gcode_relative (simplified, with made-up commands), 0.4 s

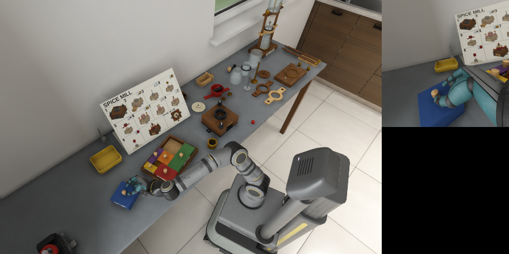R 562 338 922, 57 62 -53, 73 -68 0, 17, tips 13 19 105, 13 60 105, 5 37 62. Base. Camera 130 553 1856, 29 -54 -79, -89 -46 -1

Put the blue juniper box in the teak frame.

G91 G1 X7.2 Y6.8 Z-7.0 A0.0 B0.0 C0.0 S14.3
M100 (thumb) -0.3 -0.6 0.0
M100 (index) 0.1 0.1 0.0
M100 (middle) 0.2 -0.1 1.4
